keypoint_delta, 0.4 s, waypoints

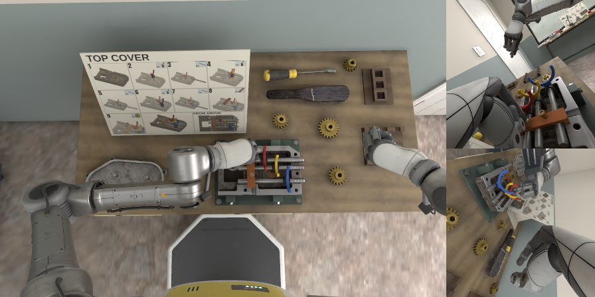R 386 857 189, 16 68 72, -98 2 20, 6, tips 16 35 134, 17 67 136, 7 47 80, -11 44 71. L 70 961 145, 33 94 8, -89 33 -31, 0, tips 22 -48 87, 18 -52 135, 6 -47 80, -11 -43 72. Base. Camera 1051, -1 98 18, 100 1 0

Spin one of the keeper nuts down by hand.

R499500500505500499496500501t500500500i499500500m500500500r500500500 L499500478t500500500i500500500m500500500r500500500 B500500500
